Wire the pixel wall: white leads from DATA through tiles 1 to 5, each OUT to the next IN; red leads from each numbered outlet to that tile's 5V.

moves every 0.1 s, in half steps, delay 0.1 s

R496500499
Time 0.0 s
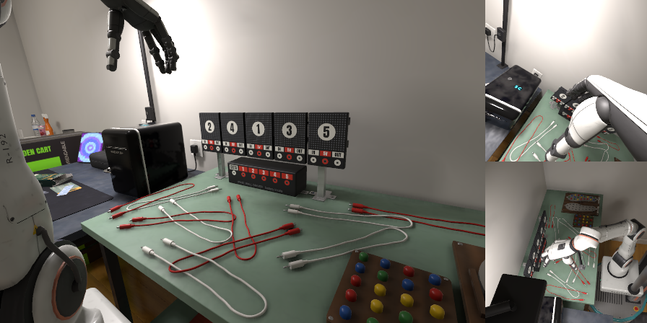C516 R425477431500600500559500581136t521485675i530648677m506649678r482650673l460647646e420468313

Ri499500500m500497500
Ri497500500m500473498r500485502l500497502
Ri494500500m501438479r501441491l502469509
Ri493500499m502423446r502416458l509424494
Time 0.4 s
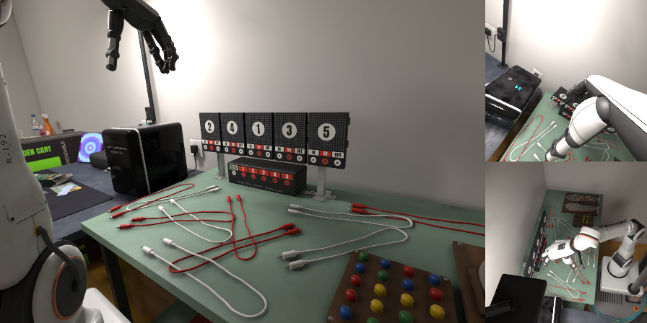C516 R425477431500600500559500581134t521485675i528648677m506632677r482640674l460645647e420468313

Rm503444439r503429424l511414454
Rm502476456r501467434l506445432
Rm501495483r501494465l502484452
Rm500499491l499502479
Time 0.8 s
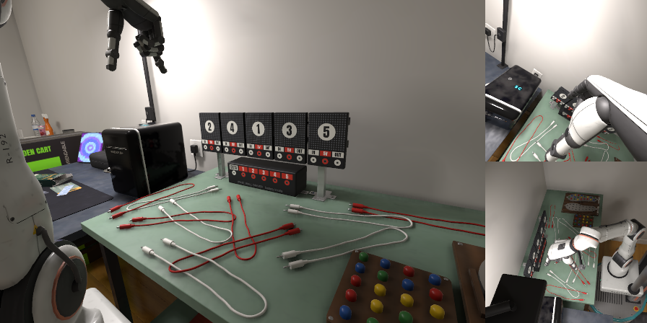C516 R425477430500600500559500581097t521484675i522643678m509562613r485556599l470553597e420468314

Ri499501500m500500494r501501497l501501494
Rt500506501i499496500l501501495
R496498499t500511501i500490500
Rt500513501i500488500
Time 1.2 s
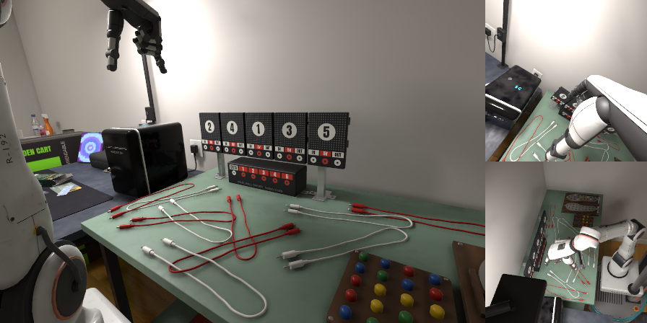C516 R425477431500600500559500581092t522488676i521640678m509562606r486557594l470555585e420468314

Rt500513500i500489500
Rt500512500i500488500
Rt500512500i500488500
Rt500513500i500489500
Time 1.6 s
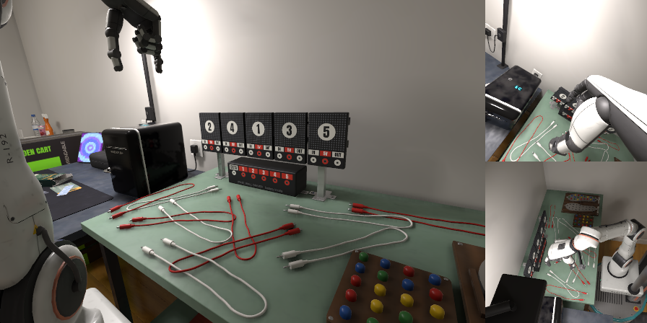C516 R424477431500600500559500581067t522505676i521624678m509562606r486557594l470555585e420468314

Rt500512500i500488495
Rt500510499i500488488
R494502498t500509494i501488481
Rt500510487i502489484
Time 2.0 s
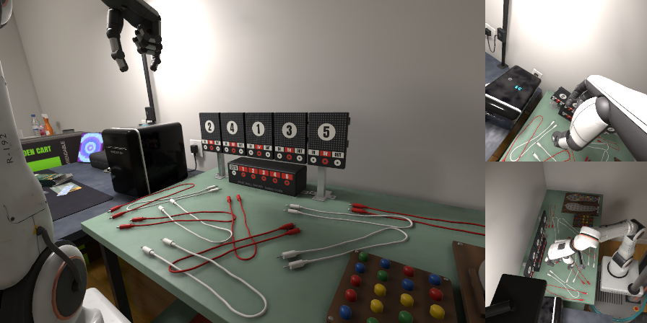C516 R424477431500600500559500581044t522519676i522607669m509562606r486557594l470555585e420468314

Rt500509485i502490491
Rt500503491i502490497
Rt501506490i501490499
Rt502510493i501489500
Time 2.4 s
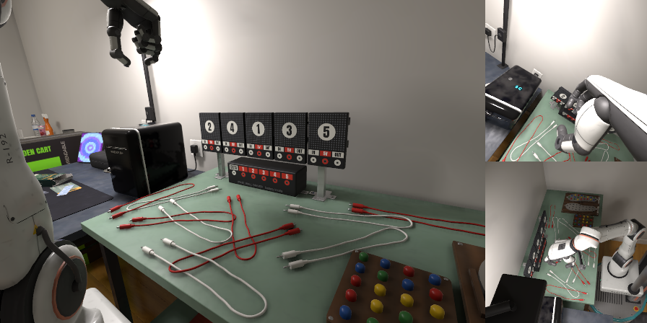C516 R424477430500600500559500581028t522529661i524594657m509562606r486557594l470555585e420468314

R496498499t502511495i500495500
R496486499t502508498i501495500e500486503
R496470499t501505500e500468503
R496460499t500508500e500458503
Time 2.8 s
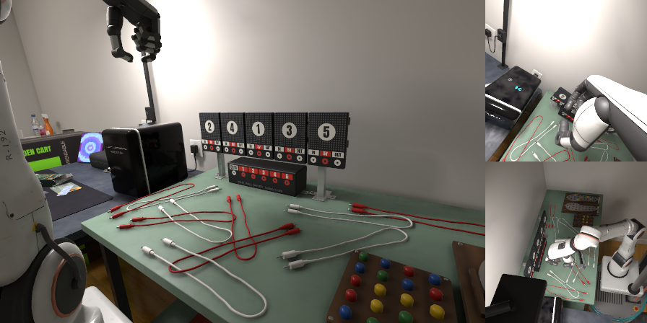C516 R424475430500600500559500581012t524541655i525586657m509561606r486557594l470555585e420467314

R496460499t500502499i501495498m500500499r500500499l500500499e500458503
R494468501t500499500i500499500m500501500r500499500l501500500e500460500
R496482499t500503500r500500501e501476498
Rt500503499i500499499r500500501
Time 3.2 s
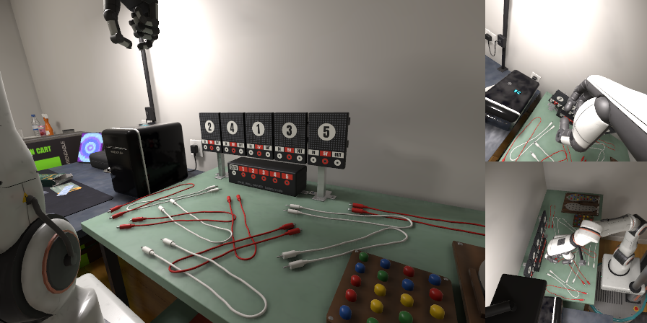C516 R424466430500600500559500581008t524543655i526583656m509562605r486557593l470555584e420458314

Rt501512496i501490495m500500497r500501497l500501497
Rt500502500i500501500m500499500r500500499l500501500
Rm500500501r500500501
Rt499497502i499506503r500500502l500499502
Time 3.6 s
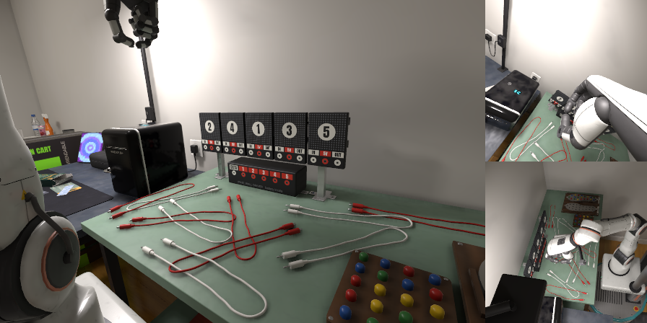C516 R424466430500600500559500581000t525552652i526578654m509562603r486557592l470556583e420457313

R500508507502500494500
R508520516504498488500
R516540526507496476500
R523560536514492463500
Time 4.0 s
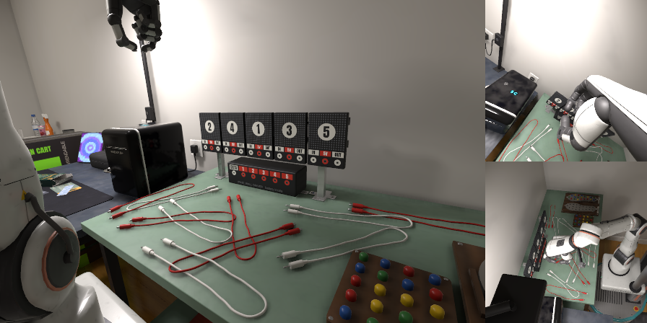C516 R426469433507600502558495581003t524549654i526584657m509562606r486557594l469555585e420457313

R524574539519484460500
R522584535522478459500
R517586527522472462500
R514588522523468467500
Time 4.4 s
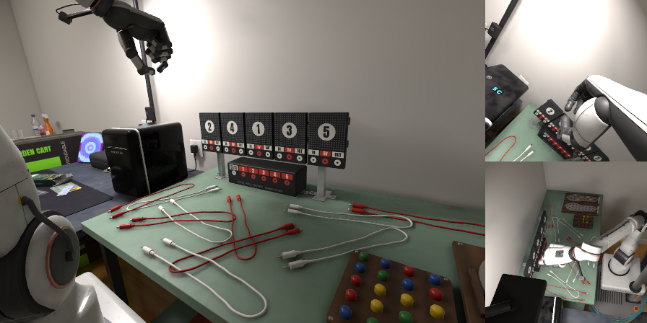C516 R433482441531594514545472585003t524549654i526584657m509562606r486557594l469555585e422457303

R511588515523466475500
R507588510520466482500
R503588502515464489500
R500588497511464495500
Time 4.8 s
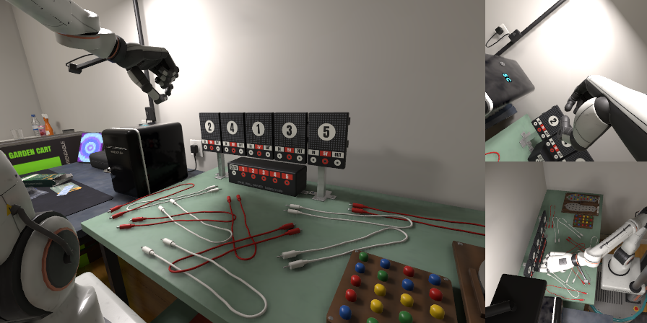C516 R437503446542582539513452587003t524549654i526584657m509562606r486557594l469555585e424459290

R497584490507464500500
R494578488504468505500
R492574484499468509500
R488580479491466513500
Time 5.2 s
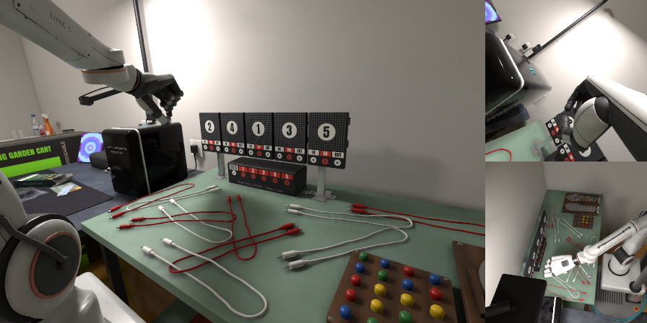C516 R436520445530580551491449585003t524549654i526584657m509562606r486557594l469555585e421461282

R484582474487466518500
R480586469480466520500
R477584467477464523500
R474584461470462525500
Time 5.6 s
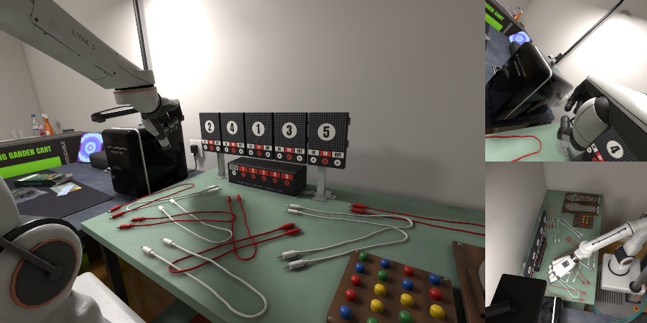C516 R431538439506588547475456586003t524549654i526584657m509562606r486557594l469555585e416460285

R470578459466462527500
R469574458461462526500
R469570458460462525500
R469566458459462523500
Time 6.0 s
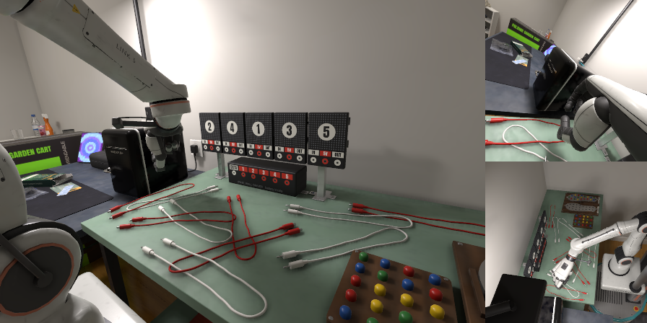C516 R424555428479595521458471586003t524549654i526584657m509562606r486557594l469555585e418458300

R467562460459462520500
R464558462458460517500
R462554463460460515500
R462552460462460512500
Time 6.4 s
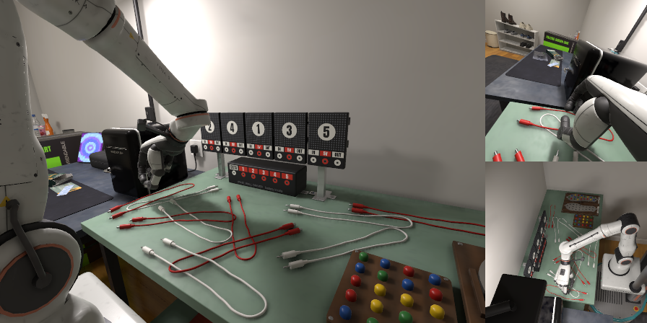C516 R416567417465592484436489576003t524549654i526584657m509562606r486557594l469555585e426458321

R465544463469464510500
R473532473475472507500
R484518484485484504500
hold
